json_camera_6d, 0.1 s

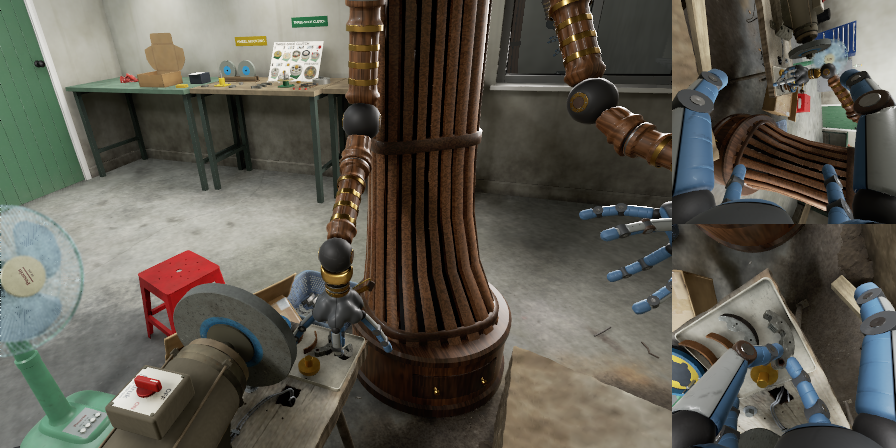R 11 322 1109, 4 89 46, -12 46 -88, 10, tips 0 -15 179, 125 0 172, 0 15 179, -126 0 172. L 565 68 856, -84 39 37, -52 -44 -73, 195, tips 0 110 179, 110 0 179, 0 -110 179, -110 0 179. Base. Camera 858, -5 -89 -45
{"right": {"position": [0.011, 0.322, 1.109], "rotation": [0.992, 0.021, -0.122, -0.118, 0.463, -0.879], "gripper": 0.010, "thumb": [0.000, -0.015, 0.179], "index": [0.125, 0.000, 0.172], "middle": [0.000, 0.015, 0.179], "ring": [-0.126, 0.000, 0.172]}, "left": {"position": [0.565, 0.068, 0.856], "rotation": [0.121, 0.809, -0.576, -0.524, -0.440, -0.729], "gripper": 0.195, "thumb": [0.000, 0.110, 0.179], "index": [0.110, 0.000, 0.179], "middle": [0.000, -0.110, 0.179], "ring": [-0.110, 0.000, 0.179]}, "base": [0.000, 0.000, 0.000]}

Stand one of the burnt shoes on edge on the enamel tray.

{"right": {"position": [0.001, 0.327, 1.100], "rotation": [0.998, 0.020, -0.053, -0.057, 0.471, -0.880], "gripper": 0.000, "thumb": [0.000, -0.005, 0.175], "index": [0.117, 0.000, 0.176], "middle": [0.000, 0.003, 0.172], "ring": [-0.119, 0.000, 0.175]}, "left": {"position": [0.565, 0.068, 0.856], "rotation": [0.122, 0.810, -0.574, -0.525, -0.438, -0.730], "gripper": 0.195, "thumb": [0.000, 0.110, 0.179], "index": [0.110, 0.000, 0.179], "middle": [0.000, -0.110, 0.179], "ring": [-0.110, 0.000, 0.179]}, "base": [0.000, 0.000, 0.000]}
